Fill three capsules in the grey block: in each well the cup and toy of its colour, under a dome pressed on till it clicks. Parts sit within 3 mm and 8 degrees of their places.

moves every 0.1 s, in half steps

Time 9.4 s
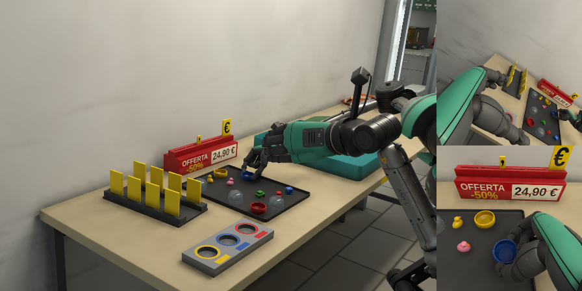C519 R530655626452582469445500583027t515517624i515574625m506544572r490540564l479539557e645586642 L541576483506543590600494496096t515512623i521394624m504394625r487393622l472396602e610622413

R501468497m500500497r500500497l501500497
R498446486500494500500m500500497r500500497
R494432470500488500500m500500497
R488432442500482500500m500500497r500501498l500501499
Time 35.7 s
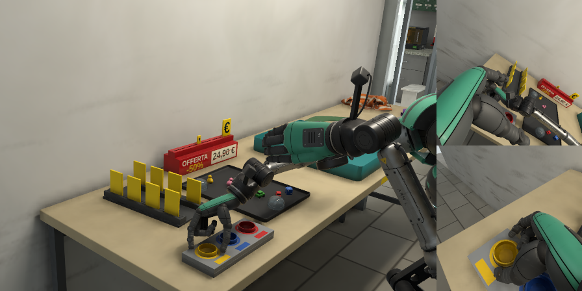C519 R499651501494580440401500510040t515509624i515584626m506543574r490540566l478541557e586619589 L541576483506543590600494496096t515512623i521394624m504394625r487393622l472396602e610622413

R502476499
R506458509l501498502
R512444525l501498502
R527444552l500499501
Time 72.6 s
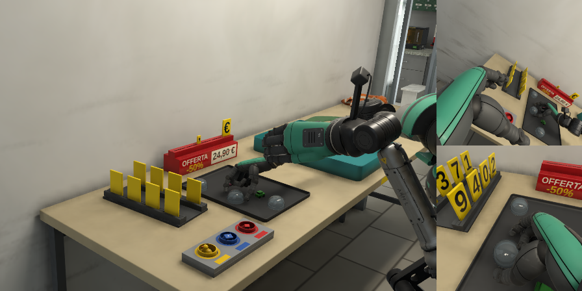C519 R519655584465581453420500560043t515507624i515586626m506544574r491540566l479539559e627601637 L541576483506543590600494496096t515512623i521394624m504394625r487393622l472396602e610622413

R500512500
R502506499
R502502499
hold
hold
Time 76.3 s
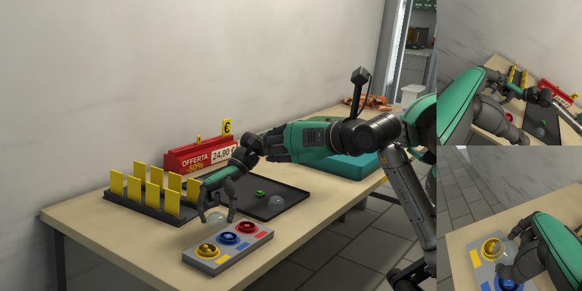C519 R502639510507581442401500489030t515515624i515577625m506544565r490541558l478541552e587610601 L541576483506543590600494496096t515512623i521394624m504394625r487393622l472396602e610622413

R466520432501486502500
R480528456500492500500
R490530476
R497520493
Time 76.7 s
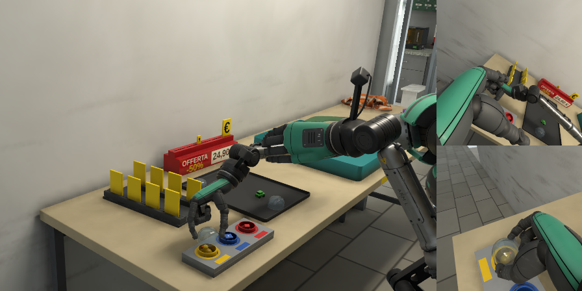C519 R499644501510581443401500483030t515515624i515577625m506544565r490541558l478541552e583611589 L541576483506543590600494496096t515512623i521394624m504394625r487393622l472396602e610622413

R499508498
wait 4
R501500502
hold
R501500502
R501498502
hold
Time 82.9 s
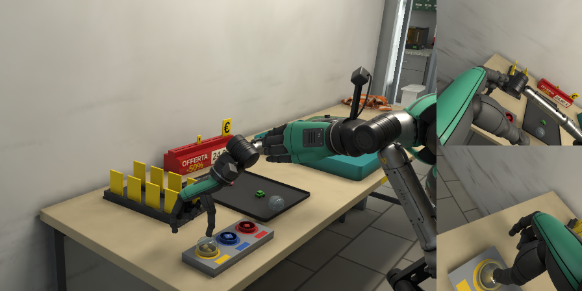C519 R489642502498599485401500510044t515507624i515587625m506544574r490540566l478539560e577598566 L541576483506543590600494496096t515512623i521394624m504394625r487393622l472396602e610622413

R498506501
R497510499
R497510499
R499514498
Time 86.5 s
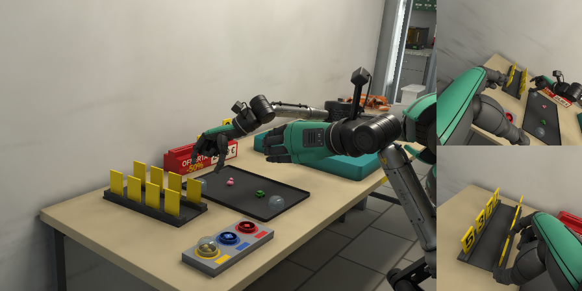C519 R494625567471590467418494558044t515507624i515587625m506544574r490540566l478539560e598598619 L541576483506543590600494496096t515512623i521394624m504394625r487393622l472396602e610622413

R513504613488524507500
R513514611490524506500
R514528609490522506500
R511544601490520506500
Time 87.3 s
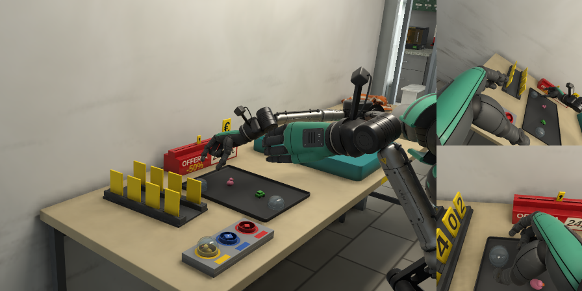C519 R498640606454581465438498579044t515507624i515587625m506544574r490540566l478539560e616600633 L541576483506543590600494496096t515512623i521394624m504394625r487393622l472396602e610622413

R503540529
R502524516500502500500
hold
hold
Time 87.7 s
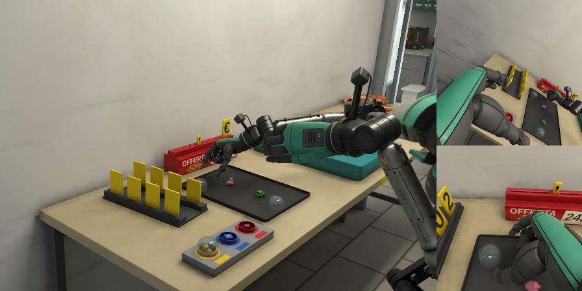C519 R498645610452581466440499580044t515507624i515587625m506544574r490540566l478539560e618601633 L541576483506543590600494496096t515512623i521394624m504394625r487393622l472396602e610622413

R500498500
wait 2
R490504491
R478508483
R469518476498500501500e468510480
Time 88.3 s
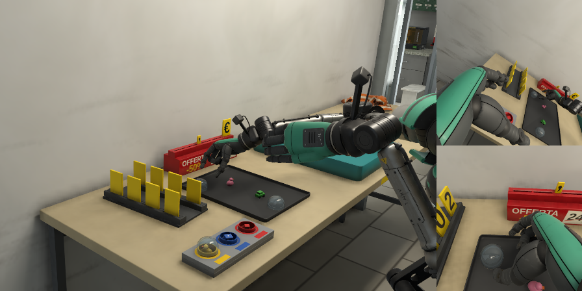C519 R496646608453581466440498580044t515507624i515587625m506544574r490540566l478539560e616602632 L541576483506543590600494496096t515512623i521394624m504394625r487393622l472396602e610622413

R466524475e465510477
R472530479497498499500
R481530484
R493530492
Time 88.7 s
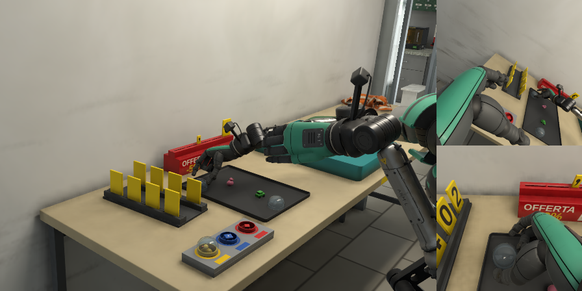C519 R491652604453581464439500579044t515507624i515587625m506544574r490540566l478539560e610604628 L541576483506543590600494496096t515512623i521394624m504394625r487393622l472396602e610622413

R497526497
R500520500
R500514500
hold
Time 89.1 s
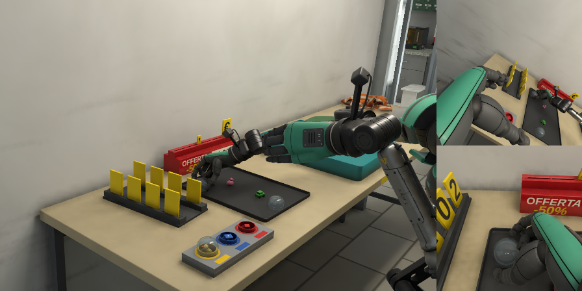C519 R490656603453581464439500579044t515507624i515587625m506544574r490540566l478539560e609606627 L541576483506543590600494496096t515512623i521394624m504394625r487393622l472396602e610622413

R500502500
hold
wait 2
Rt500505500i500495500
hold
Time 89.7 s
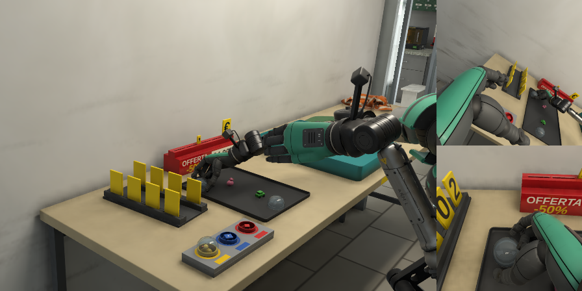C519 R490656603453581464439500579043t515507624i515586625m506544574r490540566l478539560e609606627 L541576483506543590600494496096t515512623i521394624m504394625r487393622l472396602e610622413

hold
Rt500504500i500495500
Ri500495500
Rt500503500i500495500
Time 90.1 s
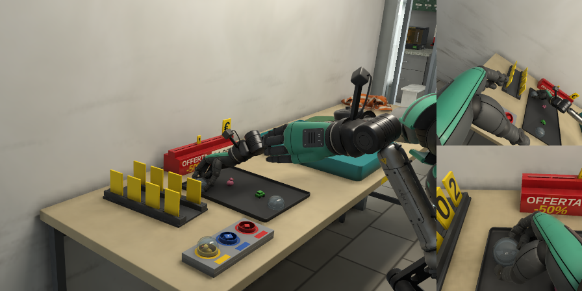C519 R490656603453581464439500579034t515513624i515579625m506544574r490540566l478539560e609606627 L541576483506543590600494496096t515512623i521394624m504394625r487393622l472396602e610622413

Rt500503500i500495500
Rt500499500i500499500
Rt500504500i500496500r500500499
Rt500507499i501493499m500500497r500500497l501500497
R502490499
R502474499t500509499i501492499m500500497r500500497
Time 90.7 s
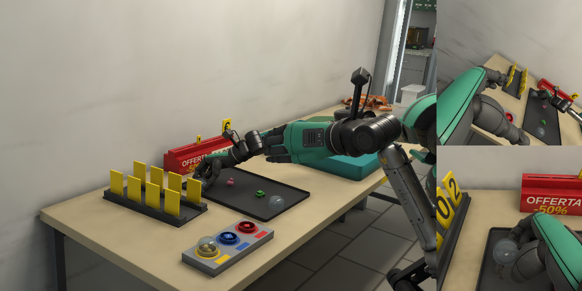C519 R490656603453581464439500579031t515514624i515576625m506544572r490540564l479539557e609606627 L541576483506543590600494496096t515512623i521394624m504394625r487393622l472396602e610622413

R500450496500496500500m500500497r500500497l500500498
R503426490500490500500m500500497r500500497l500500498
R505410474498486501500m500500497r500500497l500500498
R510404455500482500500m500500497r500500497l500501498
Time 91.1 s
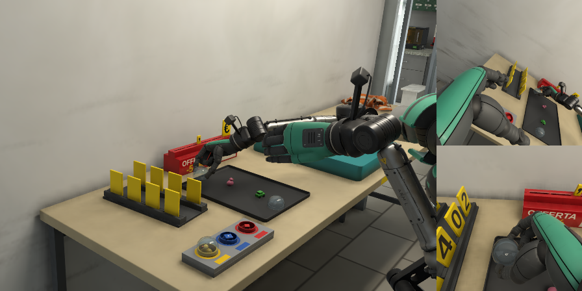C519 R491643601455581461435500576030t515514624i515576625m506544568r490540560l479539555e610602629 L541576483506543590600494496096t515512623i521394624m504394625r487393622l472396602e610622413

R515412431500480500500e497474503
R521426412500478500500t501508500m500500497r500501498l500501498e493480499
R522446400500476500500e490486496
R524460393498474501500
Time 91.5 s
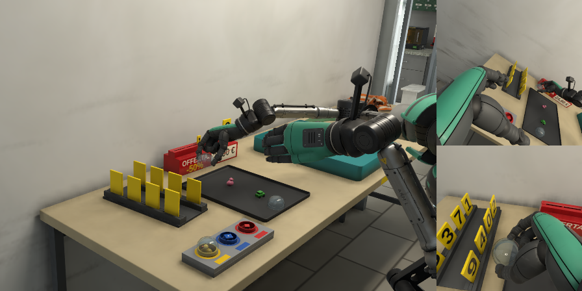C519 R495628585461580456425499566030t515514625i515576625m506544565r490541558l478541553e609598629 L541576483506543590600494496096t515512623i521394624m504394625r487393622l472396602e610622413

R525476391499474498500t501508499m500501499r499502499l500501499
R524482387500476500500
R525492386500476500500
R526498384498474501500e471502475
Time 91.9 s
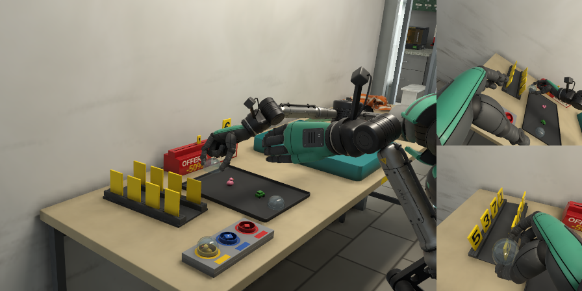C519 R500624563469581450414499552031t515515624i515576625m506545564r490542557l478542552e605599625 L541576483506543590600494496096t515512623i521394624m504394625r487393622l472396602e610622413

R527498386497474499500
R525498386500474500500
R525502386500476500500
R525506384500476500500
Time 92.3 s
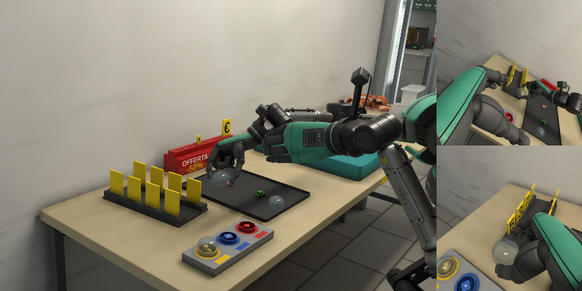C519 R506624539478581445407500536031t515515624i515576625m506545564r490542557l478542552e598600619 L541576483506543590600494496096t515512623i521394624m504394625r487393622l472396602e610622413

R525522391499478498500e466510460
R522546405500478500500
R517568429500482500500
R510580455498484501500
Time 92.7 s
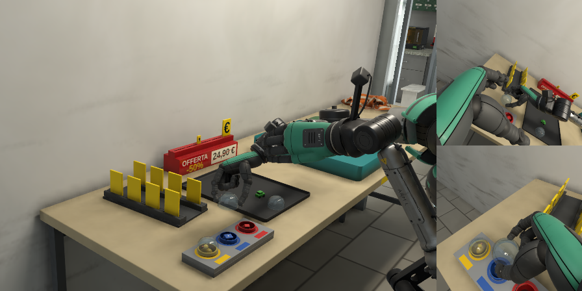C519 R511632520487581442402500522031t515515624i515576625m506545564r490543557l478542552e592604611 L541576483506543590600494496096t515512623i521394624m504394625r487393622l472396602e610622413

R504574479498490501500
R501560493500494500500
R501536497
R502516499
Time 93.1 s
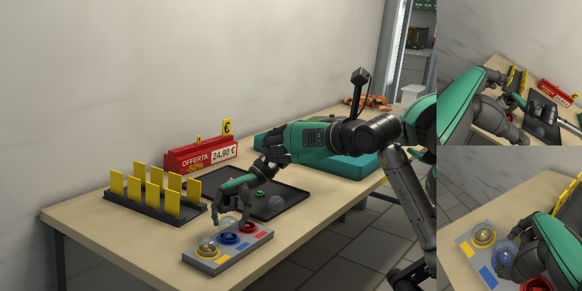C519 R511645517491581442401500517031t515515624i515576625m506545564r490543557l478542552e593609610 L541576483506543590600494496096t515512623i521394624m504394625r487393622l472396602e610622413

hold
hold
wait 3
R499498503
hold
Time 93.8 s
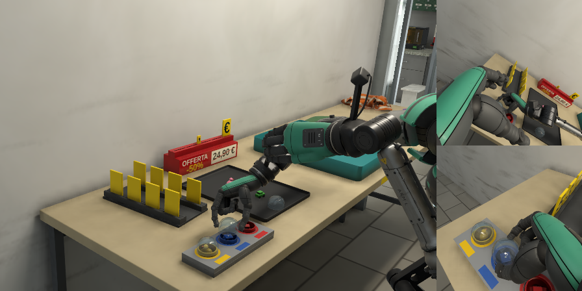C519 R511645517490581442401500517031t515515624i515576625m506545564r490543557l478542552e593609610 L541576483506543590600494496096t515512623i521394624m504394625r487393622l472396602e610622413

hold
hold
R501506497
R501512497
R501518497
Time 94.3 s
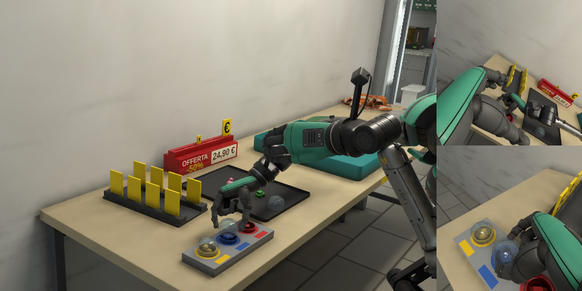C519 R511646517490581442401500517031t515515624i515576625m506545564r490543557l478542552e593610610 L541576483506543590600494496096t515512623i521394624m504394625r487393622l472396602e610622413

R500516500e500500500
R500516500
R500510500
R502510499
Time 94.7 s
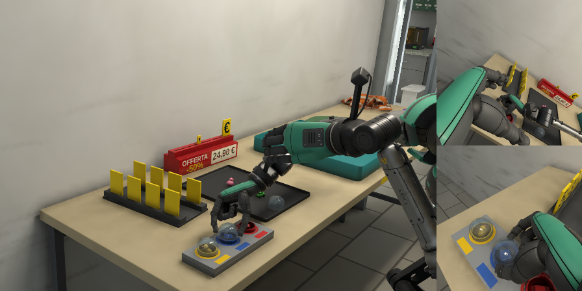C519 R511649517490580441401500517031t516515624i515576625m506545564r490543557l478542552e593610609 L541576483506543590600494496096t515512623i521394624m504394625r487393622l472396602e610622413

hold
R500506500
hold
hold
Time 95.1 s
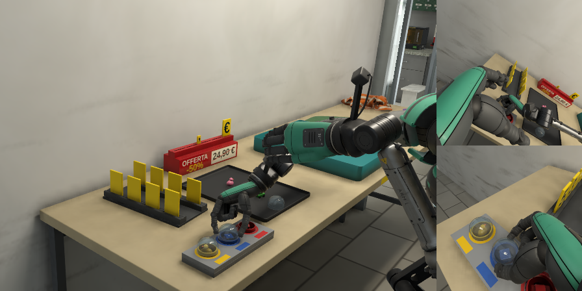C519 R511650517490580441401500517031t517515624i515576625m506545564r490543557l478542552e593611609 L541576483506543590600494496096t515512623i521394624m504394625r487393622l472396602e610622413

hold
R500500500
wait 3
R500500500
hold
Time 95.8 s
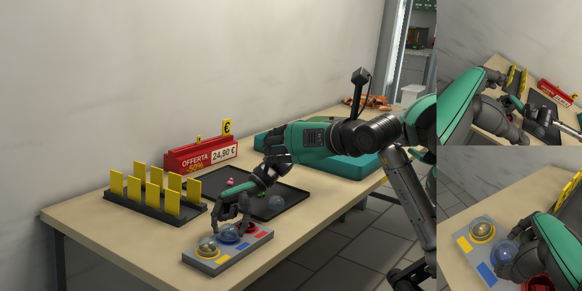C519 R511649517490581441401500517031t517515624i515576625m506545564r490543557l478542552e593610609 L541576483506543590600494496096t515512623i521394624m504394625r487393622l472396602e610622413

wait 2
Rt499505500i501494500
R500502500t499501500i500498500
R500504500t500499500i500501500
Rt500499500i500502500
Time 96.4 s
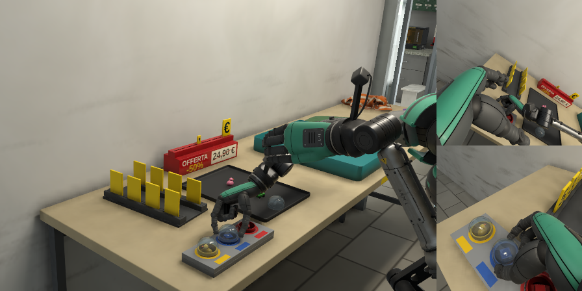C519 R511650517490581442401500517032t516513624i515577626m506545564r490543557l478542552e593611609 L541576483506543590600494496096t515512623i521394624m504394625r487393622l472396602e610622413

Rt501498500i500502500
Rt500498500i500503500
Rt500494500i500507500m500499502r500499502l500499501
Rt499494500i500508500m500499505r500500503l500500503
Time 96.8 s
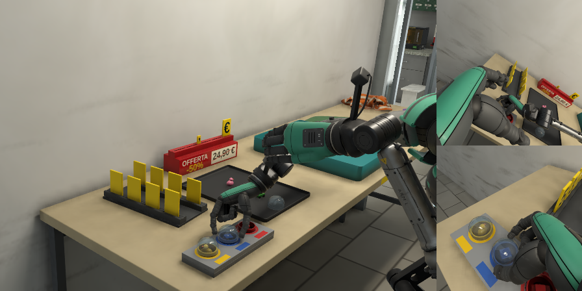C519 R511650517490581442401500517037t516511624i515581626m506545564r490542557l478541552e593611609 L541576483506543590600494496096t515512623i521394624m504394625r487393622l472396602e610622413

Rt499496500m500499507r500500504l501498505
Rm500500506r500499503l500499503
Rt499500500m500500505r500499502
Rr500500502l500500502
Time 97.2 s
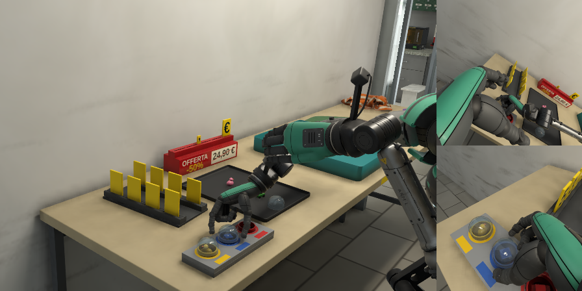C519 R511650517490581442401500517043t515507624i515587626m506544572r490541562l478540556e593611609 L541576483506543590600494496096t515512623i521394624m504394625r487393622l472396602e610622413

Rm500500502r500500502
Rr500500502
R500496500m500500501r500500502l501500501
R500488500503496501500r500500502l501500501
R501480502505492502500
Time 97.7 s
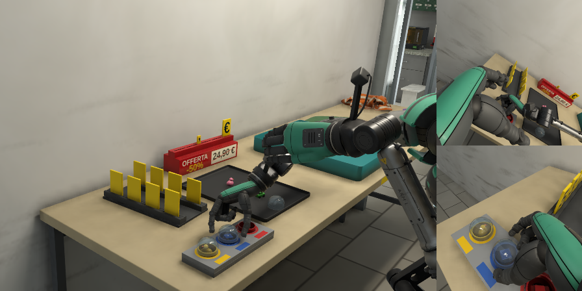C519 R511649517491581442401500515043t515507624i515587626m506544574r490541565l479540559e593610609 L541576483506543590600494496096t515512623i521394624m504394625r487393622l472396602e610622413

R502476506510482503500r500499501
R503478507514474503500r500499501l500499501
R503480507519470505500
R507482506519468505500
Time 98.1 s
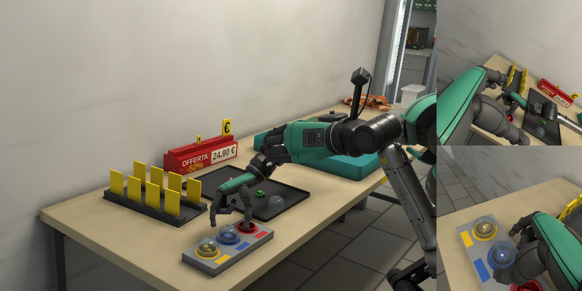C519 R512645518498587450400496497043t515507624i515587626m506544574r490540566l478539560e592606610 L541576483506543590600494496096t515512623i521394624m504394625r487393622l472396602e610622413

R509486505519468505500
R511488506519468503500
R513492506520470503500
R512492504521470504500
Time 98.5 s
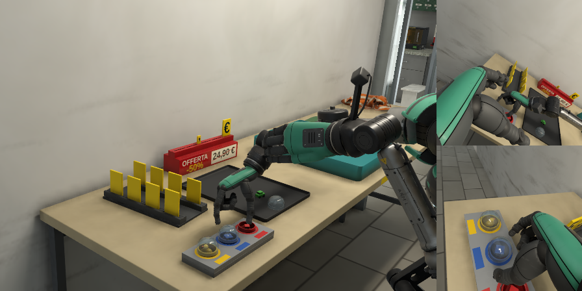C519 R515643520505593463403495476043t515507624i515587626m506544574r490540566l478539560e591603610 L541576483506543590600494496096t515512623i521394624m504394625r487393622l472396602e610622413

R514494503519468505500e495482498
R514494503519468505500e494480496
R512494504519468505500
R514496503519468503500
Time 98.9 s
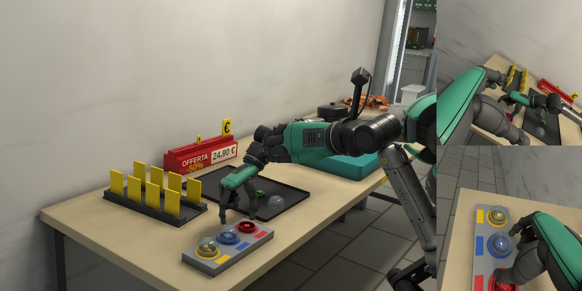C519 R517642521508597477411497454043t515507624i515587626m506544574r490540566l478539560e590599609 L541576483506543590600494496096t515512623i521394624m504394625r487393622l472396602e610622413

R514498503519470503500
R513496501516476502500
R508498499510486503500
hold
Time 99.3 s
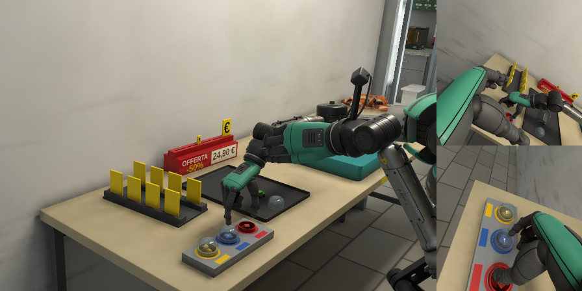C519 R519642522509599487419500442043t515507624i515587626m506544574r490540566l478539560e589598608 L541576483506543590600494496096t515512623i521394624m504394625r487393622l472396602e610622413

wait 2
R503502501
R503506501
R500510500
R500512500
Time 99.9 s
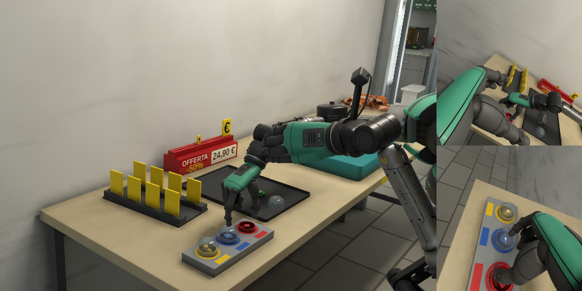C519 R520643522508599487418499442043t515507624i515587626m506544574r490540566l478539560e589599608 L541576483506543590600494496096t515512623i521394624m504394625r487393622l472396602e610622413

R500514500
R501518502
R500522500
R501526502
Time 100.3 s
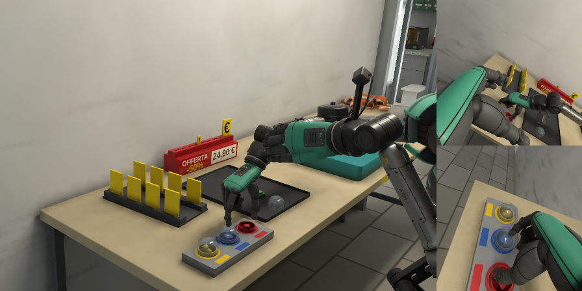C519 R519643522507599486419497442043t515507624i515586625m506544574r490540566l478539560e590599609 L542576483506543590600495496096t515512623i521394624m504394625r487393622l472396602e610622413

R501530502i500501500
R501534502
R501538502
R501542502
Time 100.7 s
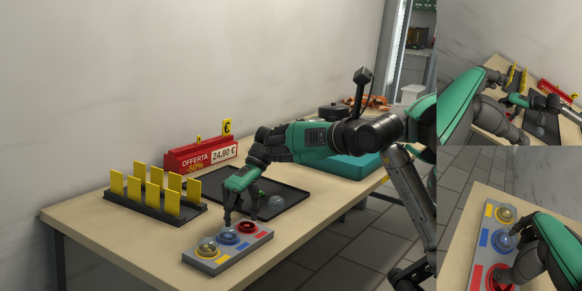C519 R519644522505599485419495442044t515507624i515587625m506544574r490540566l478539560e590600609 L542576483506543590600495496096t515512623i521394624m504394625r487393622l472396602e610622413

R501546502
R501550502
R501550502
R493504499499500498500 L491504499
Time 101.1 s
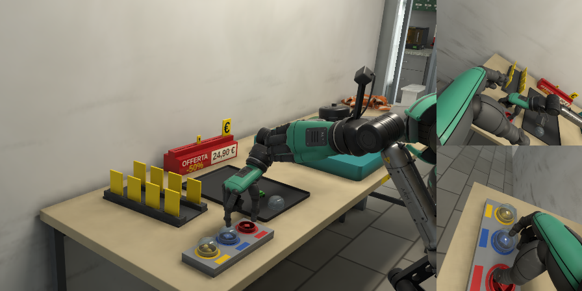C519 R519644522503599484419493442043t515507624i515586625m506544574r490540566l478539560e590601610 L543576483506543590600495496096t515512623i521394624m504394625r487393622l472396602e610622413

R493504499501500497500
Ri500501501
R500504500
hold
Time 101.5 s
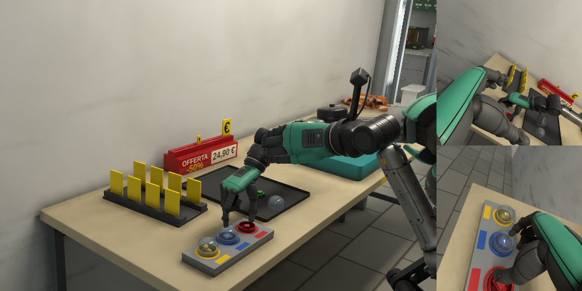C519 R518644521503599483419492442043t515507624i515587626m506544574r490540566l478539560e590601610 L541576483506543590600494496096t515512623i521394624m504394625r487393622l472396602e610622413

hold
Ri500499500
R500502500
R500486500
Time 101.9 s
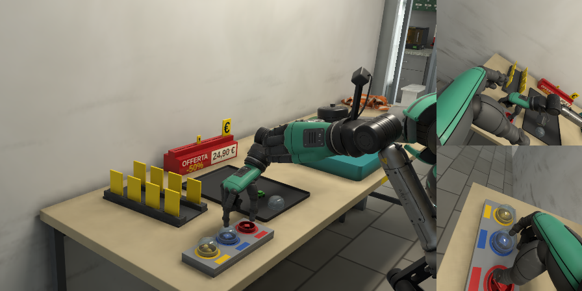C519 R518644522503599483419493442044t515507624i515588626m506544574r490540566l478539560e590601610 L541576483506543590600494496096t515512623i521394624m504394625r487393622l472396602e610622413

R504472509499500498500
R512464536496496495500
R526472569492494490500
R534484596490492487500
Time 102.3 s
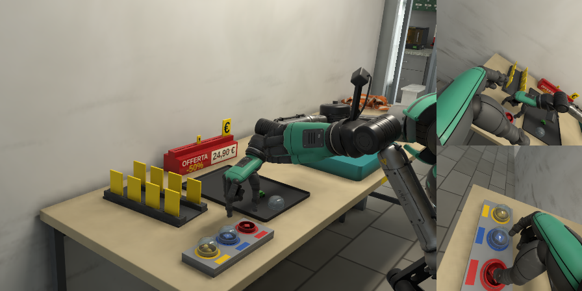C519 R521639528507598481420494441043t515507624i515587626m506544574r490540566l478539560e594599615 L541576483506543590600494496096t515512623i521394624m504394625r487393622l472396602e610622413

R540494609487492484500e563496565
R539500614486490482500e566494562
R539500614484490483500
R541504613484488481500
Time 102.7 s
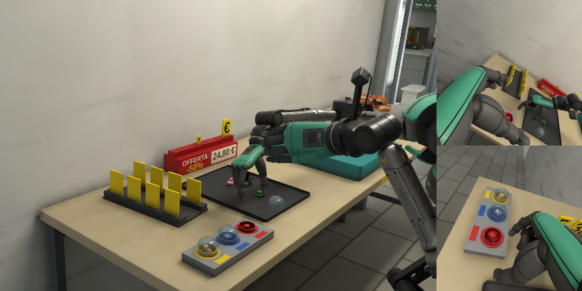C519 R529638550519595473423498437043t515507624i515587626m506544574r490540566l478539560e607598627 L541576483506543590600494496096t515512623i521394624m504394625r487393622l472396602e610622413

R541504613485488480500
R539510614486490482500
R537516608487490484500 L500500500
R534524596488492486500
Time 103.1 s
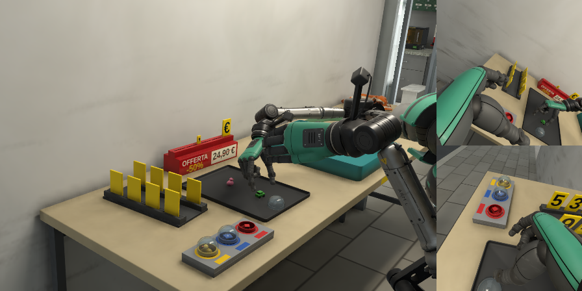C519 R537639571532589466427500431043t515507624i515587626m506544574r490540566l478539560e617598633 L541576483506543590600494496096t515512623i521394624m504394625r487393622l472396602e610622413

R530526579491494489500
R522524560495496493500
R516516539
R507508519
